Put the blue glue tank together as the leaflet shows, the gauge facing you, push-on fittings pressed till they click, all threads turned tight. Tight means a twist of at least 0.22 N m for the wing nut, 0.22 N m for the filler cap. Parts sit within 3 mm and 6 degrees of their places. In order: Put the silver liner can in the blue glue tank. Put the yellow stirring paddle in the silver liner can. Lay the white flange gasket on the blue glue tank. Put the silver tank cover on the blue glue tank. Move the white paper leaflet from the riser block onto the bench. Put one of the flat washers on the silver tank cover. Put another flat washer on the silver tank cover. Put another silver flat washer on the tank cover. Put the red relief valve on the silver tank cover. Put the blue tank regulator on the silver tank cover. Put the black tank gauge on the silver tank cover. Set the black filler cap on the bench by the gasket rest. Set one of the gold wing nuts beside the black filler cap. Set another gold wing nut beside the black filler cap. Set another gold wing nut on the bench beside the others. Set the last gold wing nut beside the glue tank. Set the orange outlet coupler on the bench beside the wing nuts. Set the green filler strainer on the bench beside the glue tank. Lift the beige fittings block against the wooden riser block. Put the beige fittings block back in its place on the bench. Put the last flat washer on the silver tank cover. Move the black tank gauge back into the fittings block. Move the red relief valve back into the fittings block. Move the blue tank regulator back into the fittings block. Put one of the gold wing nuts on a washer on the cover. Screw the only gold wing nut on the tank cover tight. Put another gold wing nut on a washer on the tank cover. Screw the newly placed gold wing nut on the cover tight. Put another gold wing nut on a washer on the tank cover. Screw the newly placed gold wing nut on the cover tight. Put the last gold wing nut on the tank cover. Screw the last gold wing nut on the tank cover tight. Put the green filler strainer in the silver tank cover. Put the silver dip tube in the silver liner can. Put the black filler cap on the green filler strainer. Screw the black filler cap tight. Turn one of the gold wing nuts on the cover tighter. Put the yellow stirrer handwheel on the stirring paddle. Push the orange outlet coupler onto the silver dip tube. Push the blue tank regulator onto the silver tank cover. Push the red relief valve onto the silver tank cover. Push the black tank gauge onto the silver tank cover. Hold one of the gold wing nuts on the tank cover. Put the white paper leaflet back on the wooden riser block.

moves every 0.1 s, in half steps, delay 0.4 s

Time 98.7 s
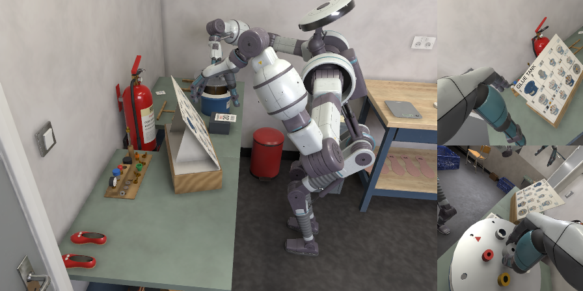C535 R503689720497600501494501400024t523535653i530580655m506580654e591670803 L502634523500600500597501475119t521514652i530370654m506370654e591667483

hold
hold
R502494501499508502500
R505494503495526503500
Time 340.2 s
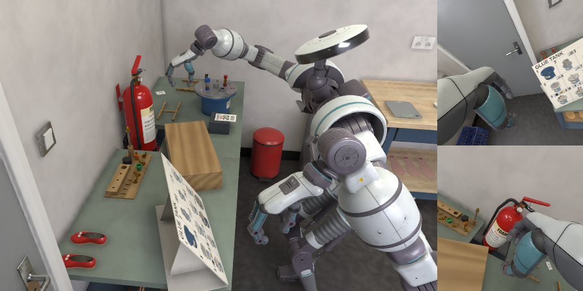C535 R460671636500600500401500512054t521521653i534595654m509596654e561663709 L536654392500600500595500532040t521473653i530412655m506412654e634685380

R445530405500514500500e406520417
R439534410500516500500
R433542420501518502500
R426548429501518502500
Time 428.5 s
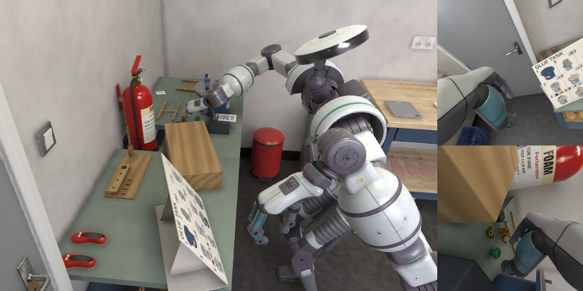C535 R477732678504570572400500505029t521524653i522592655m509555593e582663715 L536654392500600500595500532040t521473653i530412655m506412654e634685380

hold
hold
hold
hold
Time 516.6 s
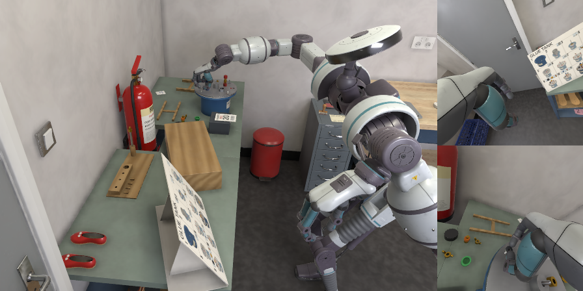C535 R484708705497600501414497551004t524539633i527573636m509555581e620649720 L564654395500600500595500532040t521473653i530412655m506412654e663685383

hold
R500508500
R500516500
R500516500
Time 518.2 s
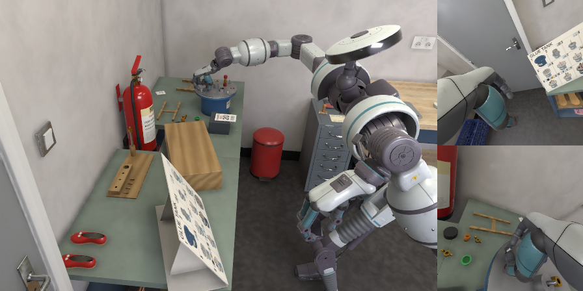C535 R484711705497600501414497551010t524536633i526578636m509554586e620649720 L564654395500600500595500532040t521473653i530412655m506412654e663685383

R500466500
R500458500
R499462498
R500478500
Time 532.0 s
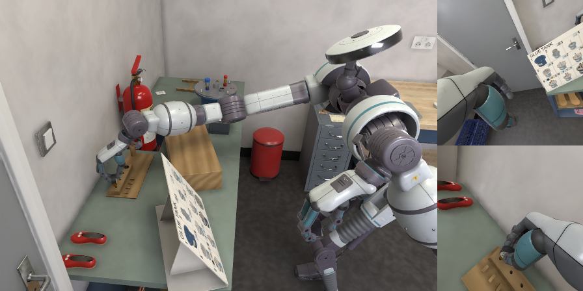C535 R397727530500600501404500471013t522541653i534575655m509574655e521683596 L565654395500600500595500532040t521473653i530412655m506412654e663685383

hold
hold
R500502500
R500504500
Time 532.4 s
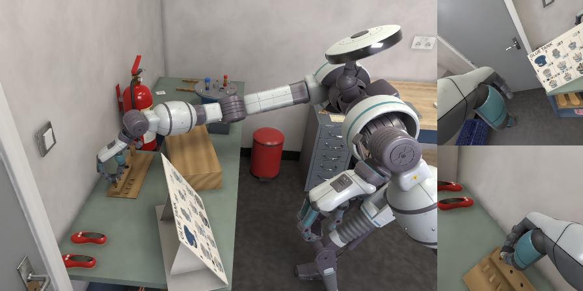C535 R398727530500600501404500471013t522541653i534575655m509574655e521683596 L564654395500600500595500532040t521473653i530412655m506412654e663685383

R500508500
R500508500
R500508500
hold
hold
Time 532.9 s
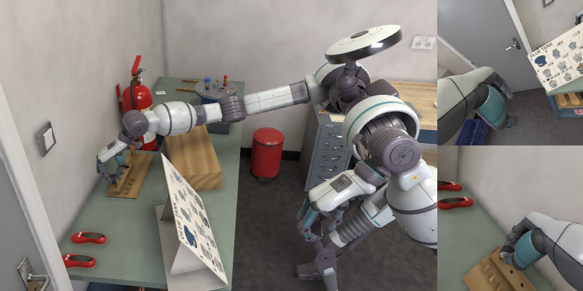C535 R398727530500600501404500471013t522541653i534575655m509574655e521683596 L564654395500600500595500532040t521473653i530412655m506412654e663685383

hold
hold
R500504500
R500508500
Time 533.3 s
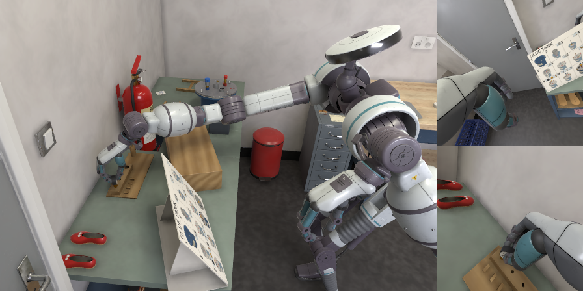C535 R398729530500600501404500471013t522541653i534575655m509574655e521684596 L564654395500600500595500532040t521473653i530412655m506412654e663685383

R500512500
R500512500
R500510500
R500500500
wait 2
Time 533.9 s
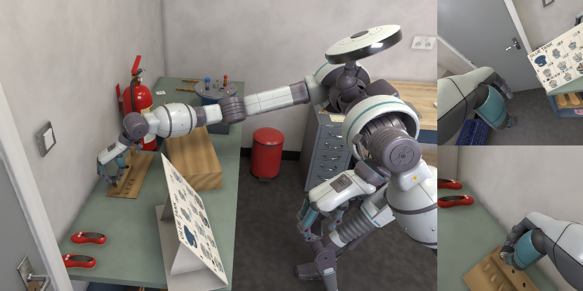C535 R398730530500600501404500471013t522541653i534575655m509574655e521684596 L564654395500600500595500532040t521473653i530412655m506412654e663685383

R500500500
hold
hold
Rt501510498i499495499m499495498
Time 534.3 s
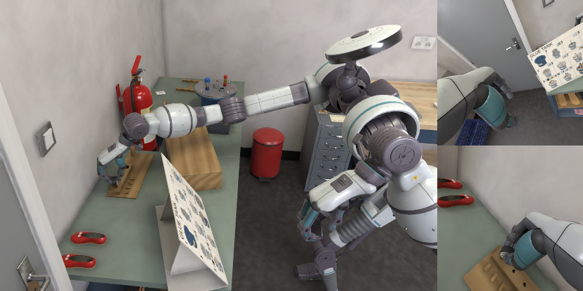C535 R398730530500600501404500471013t522541653i534575655m509574655e521684596 L564654395500600500595500532040t521473653i530412655m506412654e663685383

Rt500503499i500499499m500498499
Rt500499500i500501500m500501500
hold
Ri500501500m500501500
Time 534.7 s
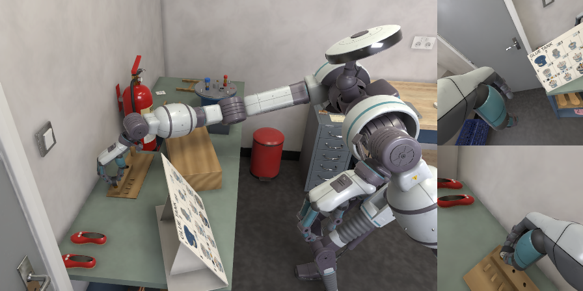C535 R398730530500600501404500471013t522541653i534575655m509574655e521685596 L564654395500600500595500532040t521473653i530412655m506412654e663685383

Rt500499500i500501500m500501500
Rt500497500i500504500m500504500
Rt500494500i500505500m500507500
Ri500504500m500506500
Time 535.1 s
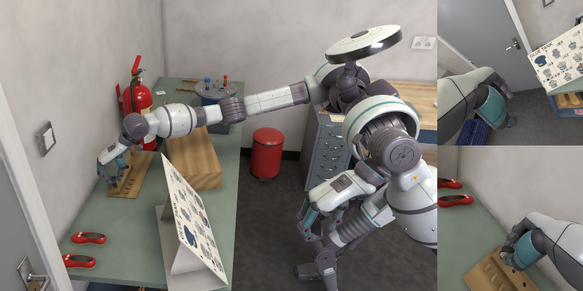C535 R398730530500600501404500471017t522539653i534576655m509575655e521684596 L564654395500600500595500532040t521473653i530412655m506412654e663685383

Rt500498500m500503500
R500494500
R500472500t499501500
R503448505t499500500i500501500m500501500
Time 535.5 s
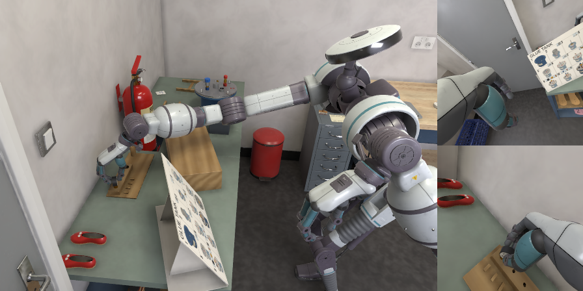C535 R398730530500600501404500471023t522536653i534580655m509579655e521685596 L564654395500600500595500532040t521473653i530412655m506412654e663685383

R515438524500502500500
R529444548500504500500
R542454573499506498500
R551460588499508498500
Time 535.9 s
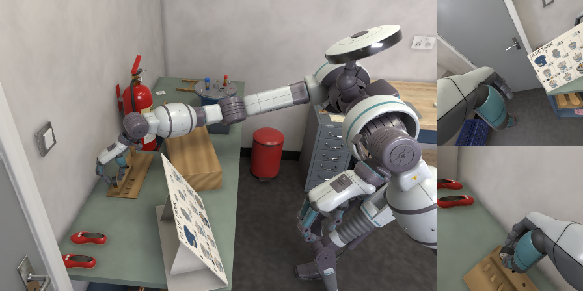C535 R398729530500600501404500471028t522534653i534582655m509582655e521684596 L564654395500600500595500532040t521473653i530412655m506412654e663685383

R557466596499508498500e521524614
R559468595499508498500
R560470597501508497500
R560472597501508497500
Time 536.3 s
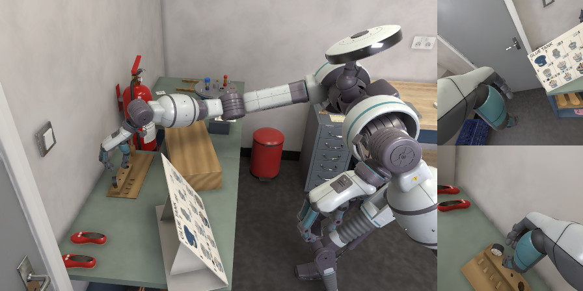C535 R403717538499600501404499473028t521534653i534582655m509583655e521685609 L564654395500600500595500532040t521473653i530412655m506412654e663685383

R558472598501510497500
R558474598501512497500
R560474597501512497500e539502588
R560476597501514497500e542498589
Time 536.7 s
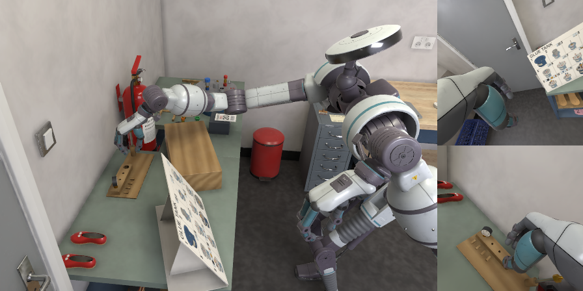C535 R415710557499600500402499479028t521534653i534582655m509583655e527691631 L564654395500600500595500532040t521473653i530412655m506412654e663685383

R558474598499514498500
R558476598498514496500
R560474597500516496500
R560474597501518497500
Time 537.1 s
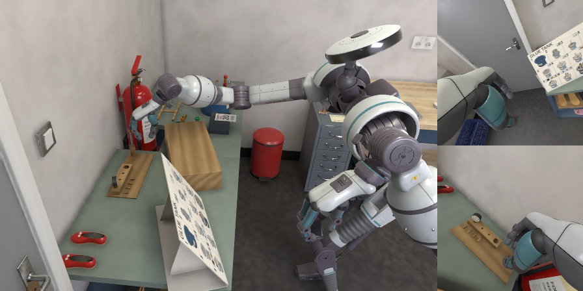C535 R427704577499600501401499487028t521534653i534582655m509583655e535693650 L564654395500600500595500532040t521473653i530412655m506412654e663685383

R558476598501518497500
R559476600501518497500e557484576
R561476599501518497500e558480573
R559474600500520500500e562478571
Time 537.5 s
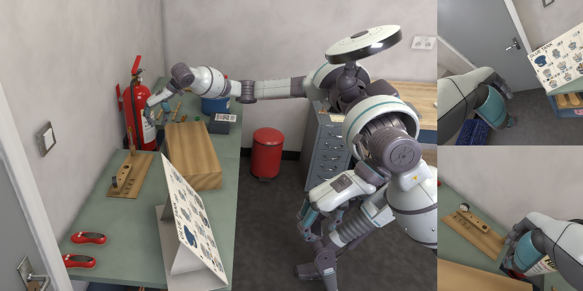C535 R437700594499600500400499495028t521534653i534582655m509583655e545693667 L564654395500600500595500532040t521473653i530412655m506412654e663685383

R558476598499520498500
R558476598501520497500
R560476597501518497500
R560478597501518497500
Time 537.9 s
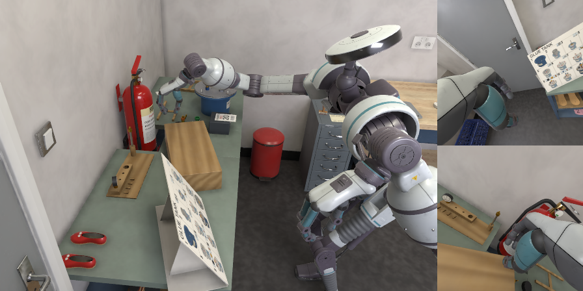C535 R449695614500600500400500508028t521534653i534582655m509583655e556691682 L564654395500600500595500532040t521473653i530412655m506412654e663685383

R558478598500518500500
R558478598500520500500e581456560
R558478598501518497500
R560478597501516497500
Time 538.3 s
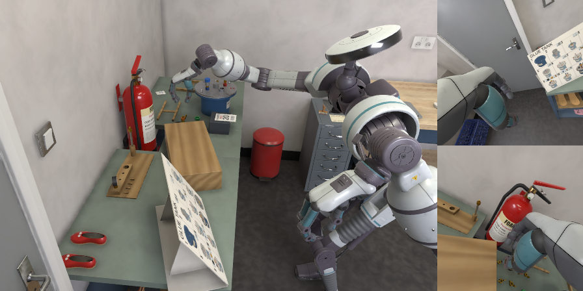C535 R461690634500600500402500522028t521534653i534582655m509583655e570686695 L564654395500600500595500532040t521473653i530412655m506412654e663685383

R560480597499516498500
R560482597500516500500
R558482594500514500500
R555484591500512500500
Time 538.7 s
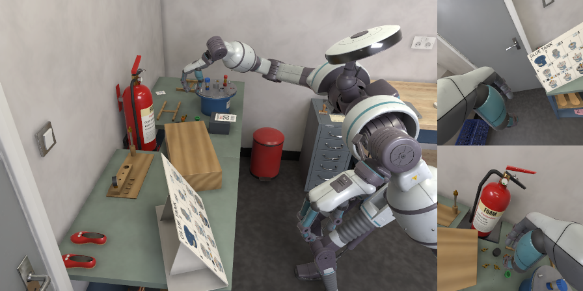C535 R475685656500600500407500536028t521534653i534582655m509583655e587678707 L564654395500600500595500532040t521473653i530412655m506412654e663685383

R553486587500510500500
R552488586500510500500e607360512
R555488588500510500500e602372499
R559492595500510500500
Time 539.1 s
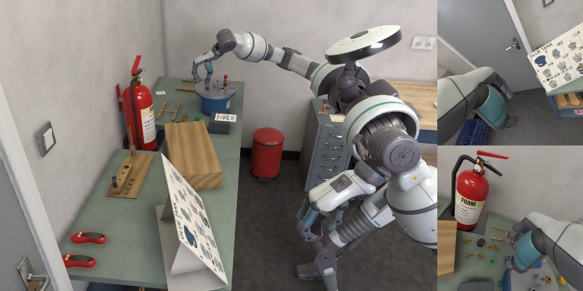C535 R486682674500600500411500545028t521534653i534582655m509583655e607663717 L564654395500600500595500532040t521473653i530412655m506412654e663685383

R561498599500508500500
R561498599500508500500
R560506597500508500500
R557518596500508500500
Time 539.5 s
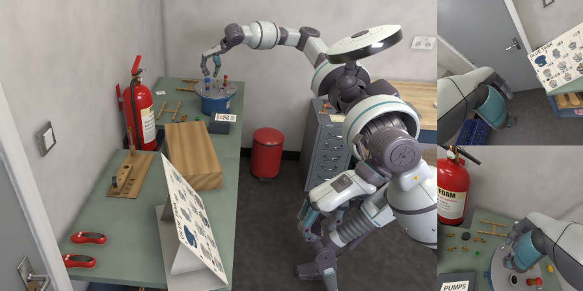C535 R498679694500600500415500552028t521534653i534582655m509583655e629636720 L564654395500600500595500532040t521473653i530412655m506412654e663685383

R548530579500506500500
R533540555500504500500
R515534528
R506518511
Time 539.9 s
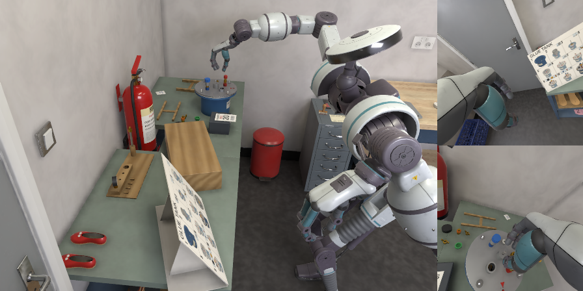C535 R511679714500600500418500557028t521534653i534582655m509583655e647618716 L564654395500600500595500532040t521473653i530412655m506412654e663685383

hold
hold
R499504498
R497526499
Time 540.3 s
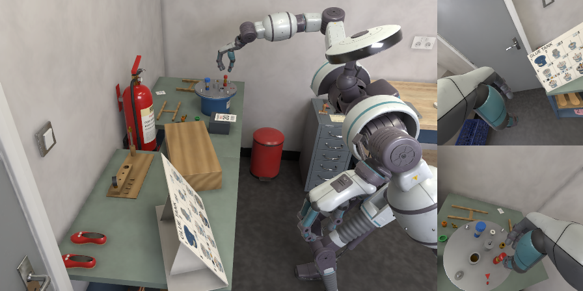C535 R518685726500600499420500560028t521534653i534582655m509583655e654613714 L564654395500600500595500532040t521473653i530412655m506412654e663685383

R496548500
R496556502
R498546501
R502526499
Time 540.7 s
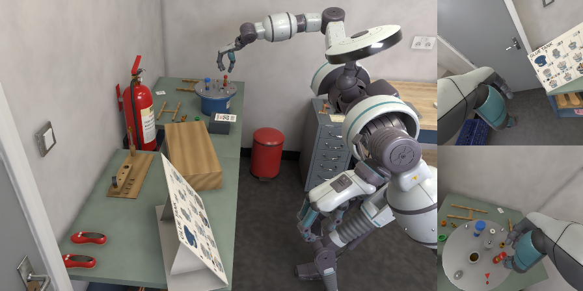C535 R518686726500600500420500560028t521534653i534582655m509583655e654613714 L564654395500600500595500532040t521473653i530412655m506412654e663685383

R502508499
hold
Rt500502500i500497500m500497500
Rt500506500i500494500m500494500
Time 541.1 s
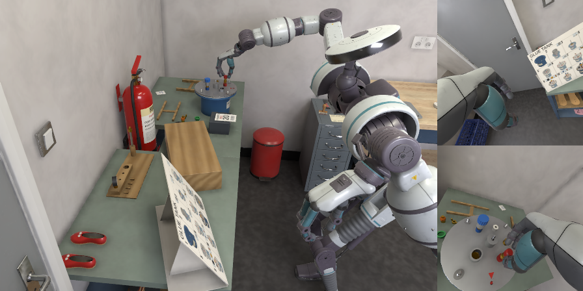C535 R518696727500600500420500560028t521534653i534582655m509583655e652615715 L564654395500600500595500532040t521473653i530412655m506412654e663685383

hold
Rt500505500i500494500m500494500
Rt500505500i500494500m500494500
Rt500502500i500494500m500494500
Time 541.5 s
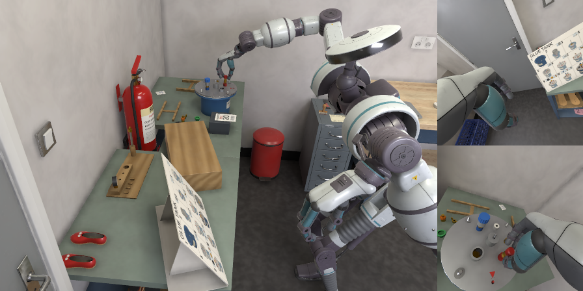C535 R518697726500600500420500560028t521534653i534582655m509582655e652615715 L564654395500600500595500532040t521473653i530412655m506412654e663685383

Rt500500499m500500499
Rt501507498i499498499m500497498
Rt501513496i499497498m499495497
hold
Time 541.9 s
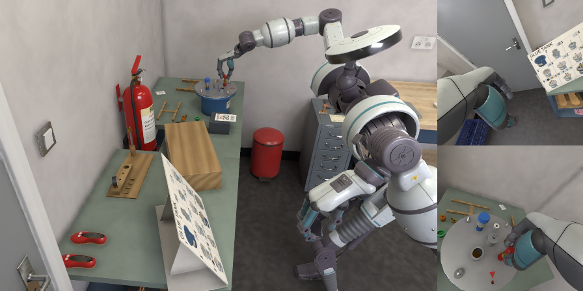C535 R518697727500600500420500560016t521540654i534575655m509576655e652615715 L564654395500600500595500532040t521473653i530412655m506412654e663685383

Rt501511497i499496498
hold
Ri499495499m500494498
hold
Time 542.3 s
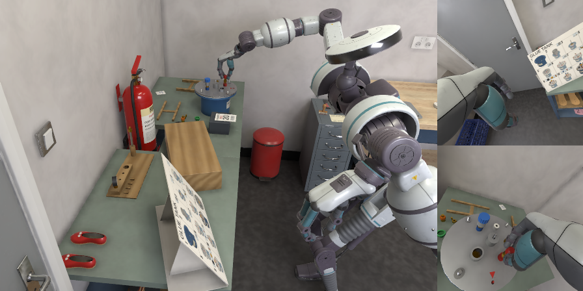C535 R518697727500600500420500560014t521539653i534573655m509575655e652615715 L564654395500600500595500532040t521473653i530412655m506412654e663685383

hold
R500474500
R497448495e506498499
R485436476i499495498e496506502
R470446450500496500500
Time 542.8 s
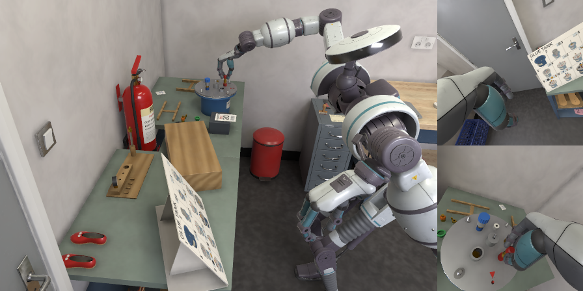C535 R518697727500600500420500560013t522541653i534573655m509574655e652615715 L564654395500600500595500532040t521473653i530412655m506412654e663685383

R456466424502494499500
R445478405502492499500t500511497
R442492395500492500500t500512497m500494497
R442498395500492500500t501513496i499494498m500493497
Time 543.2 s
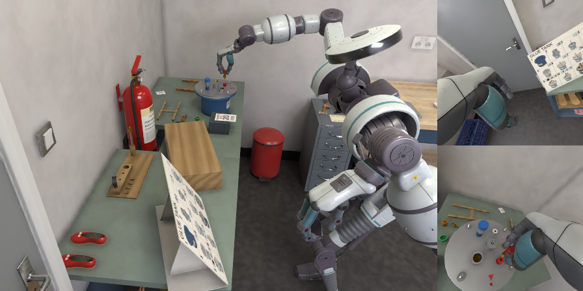C535 R517689725500600500420500560013t522541653i534573655m509574655e652615715 L564654395500600500595500532040t521473653i530412655m506412654e663685383

R447506395500490500500t501514496
R447510395500490500500
R447512395498490501500
R444514394497488499500
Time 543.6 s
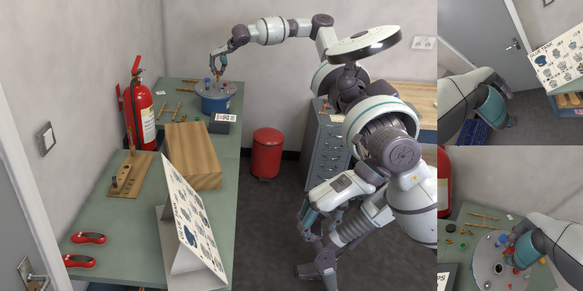C535 R505683704500600501417500555012t521541653i534573654m509574655e642622718 L564654395500600500595500532040t521473653i530412655m506412654e663685383

R445516396499486498500e384638479
R445518396500484500500
R445516396501484502500
R447522395500484500500
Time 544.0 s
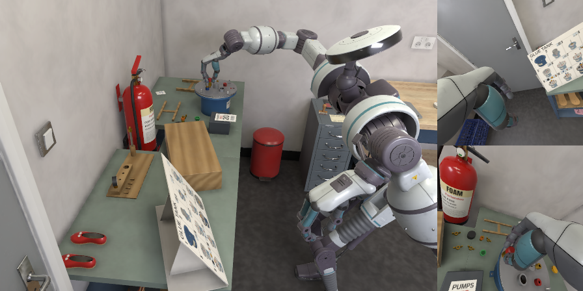C535 R496685685500600501413499550012t521541653i534573654m509574655e624643721 L564654395500600500595500532040t521473653i530412655m506412654e663685383

R445522396500484500500
R443522397500482500500
R443522397500480500500e409548443
R444522398500480500500e415540441
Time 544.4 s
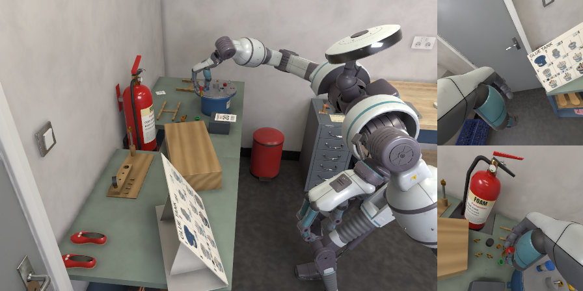C535 R483688662500600500408500539012t521541653i534573654m509574655e601668715 L564654395500600500595500532040t521473653i530412655m506412654e663685383

R442524399500482500500e421538439
R441524400501482502500e423534435
R439526401501480502500
R439526401498480501500
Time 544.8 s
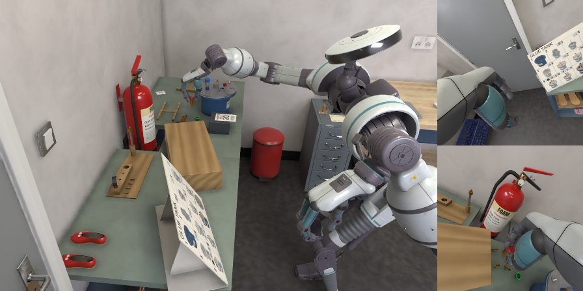C535 R473692643500600500404500529012t521541653i534573654m509574655e581682703 L564654395500600500595500532040t521473653i530412655m506412654e663685383

R437524402498482501500
R436526405498482501500
R435526406499484503500
R433526407499484503500e443510426
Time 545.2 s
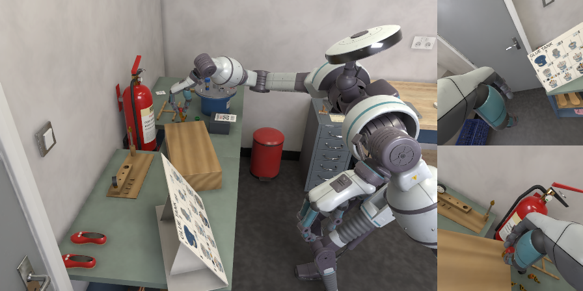C535 R459698620501600501401501514012t521541653i534573654m509574655e565689690 L564654395500600500595500532040t521473653i530412655m506412654e663685383

R429528409501486502500e444504423
R427526412501486502500e445502421
R425528413499488503500e449504419
R423528414498488501500e452500417
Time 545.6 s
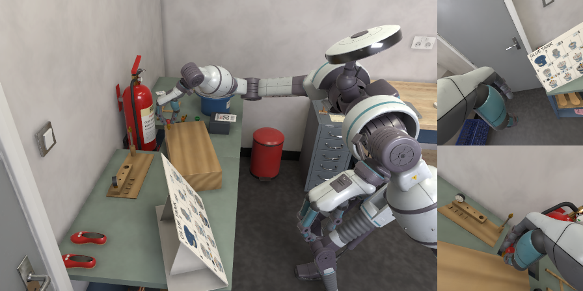C535 R446703600501600500400501502012t521541653i534573654m509574655e551694674 L564654395500600500595500532040t521473653i530412655m506412654e663685383

R421528418498490501500e454494411
R419532419499490503500e457492409
R415532424499492503500e460488406
R413536429499494503500e460484403
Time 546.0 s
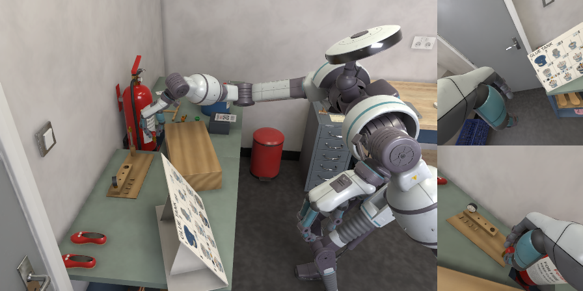C535 R431709582501600501400501492012t521541653i534573654m509574655e539694658 L564654395500600500595500532040t521473653i530412655m506412654e663685383

R413540436499494503500e465480403
R420550446499494503500e471480406
R441554464499496503500
R466552484500498504500
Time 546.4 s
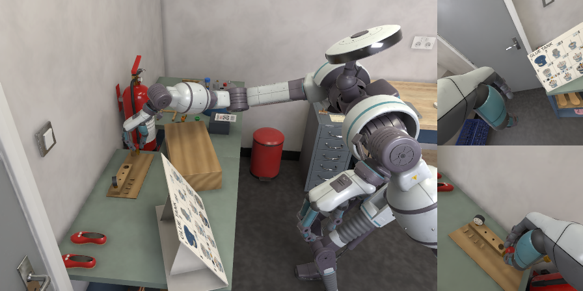C535 R414715565502600501401502485012t521541653i534573654m509574655e529692638 L564654395500600500595500532040t521473653i530412655m506412654e663685383

R487536501
hold
hold
R501500502498500501500
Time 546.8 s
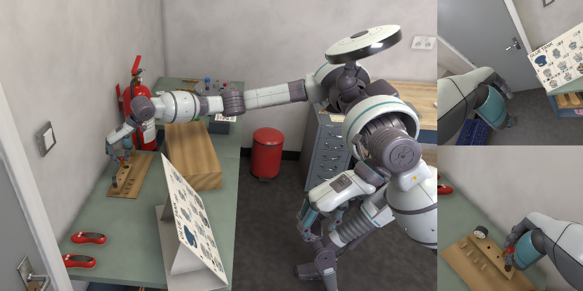C535 R400724554502600501402502481012t521541653i534573654m509574655e523687618 L564654395500600500595500532040t521473653i530412655m506412654e663685383

hold
R500502500
R507504496
R513508491
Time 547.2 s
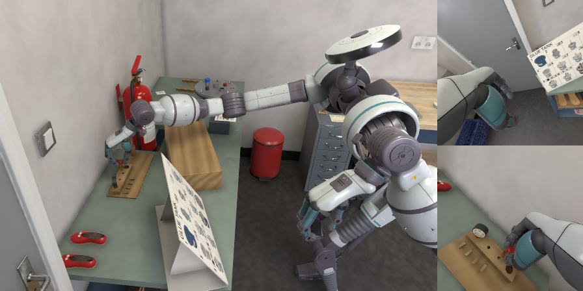C535 R399727555500600501402500481012t521541653i534573654m509574655e523688617 L564654395500600500595500532040t521473653i530412655m506412654e663685383

hold
R505502497
hold
hold
